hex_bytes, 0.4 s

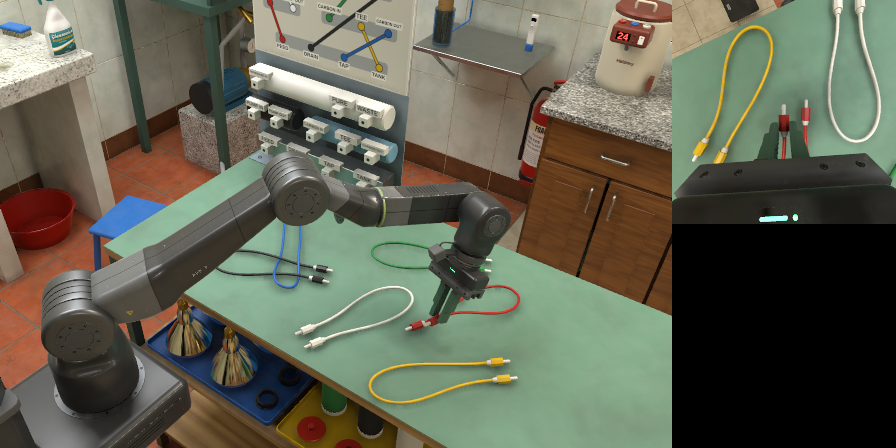R 225 913 911, -30 93 -22, -57 1 82, 15. Base. Camera 979, 1 60 80, 100 -2 0

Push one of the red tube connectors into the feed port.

95B87E3569D9842383FF3800800800
